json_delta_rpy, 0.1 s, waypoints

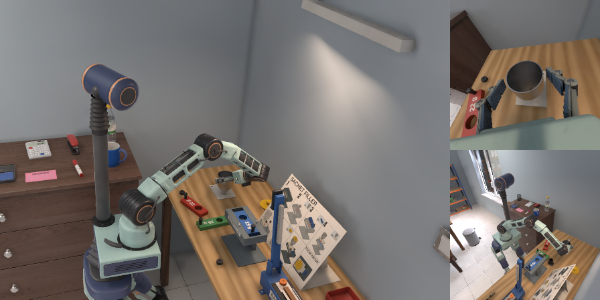R 546 407 883, -25 79 -56, 95 31 0, 103. Base. Camera -209 -1370 2099, 33 81 -48, 94 -33 9

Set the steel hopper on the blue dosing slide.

{"arm": {"position": {"x": 0.3, "y": 1.7, "z": -10.0}, "rotation": {"roll": -0.1, "pitch": -0.1, "yaw": -0.5}}, "base": {"forward": -0.1, "left": 0.5, "turn_left": 0.0}}
